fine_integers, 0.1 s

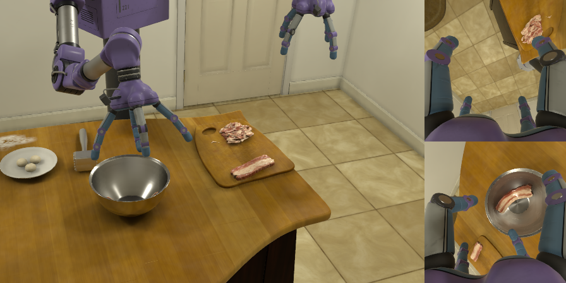R 736 -541 196, 44 -17 -88, -74 49 -46, 108, tips 0 -64 179, 125 0 172, 0 63 179, -126 0 172. L 787 140 322, 0 -3 -100, -13 -99 3, 195, tips 0 110 179, 110 0 179, 0 -110 179, -110 0 179. Camera 1646 -1333 982, -55 65 -53, 74 67 5
73585,-54089,19553,-13425,24358,-5369,10783,0,-6435,17929,12544,-1,17164,-27,6308,17944,-12606,16,17175,78707,13998,32249,31058,-2100,102,19540,0,10976,17882,10987,0,17877,2,-10985,17878,-10986,-1,17877

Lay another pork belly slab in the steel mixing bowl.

75040,-49568,19766,-13933,23802,-5379,15988,0,-9035,17829,14444,-1,15864,-27,9108,17843,-14353,17,15934,78728,13974,32252,31053,-2101,107,19540,0,10979,17881,10987,0,17877,2,-10987,17877,-10987,-1,17877
